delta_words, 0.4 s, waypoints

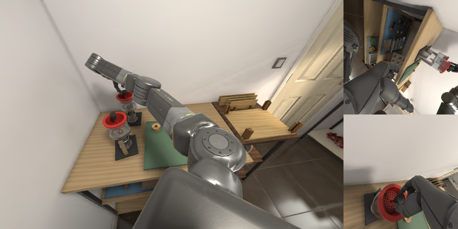R -305 362 652, -1 100 0, 55 0 83, 14, tips 14 26 124, 16 64 125, 6 45 64, -9 41 57, -21 41 52. L -258 532 -5, 45 -42 79, 8 -86 -50, 96, tips 15 12 123, 21 -106 124, 4 -106 125, -13 -107 122, -28 -104 102. Base. Head -63 41. Camera 1482, 0 65 76, 100 0 0

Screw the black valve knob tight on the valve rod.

R up 2 away 2 ccw 23 open 4t500496500i500504500m500499501r500500500l500500500 L right 0 tipaway 0 B500500500
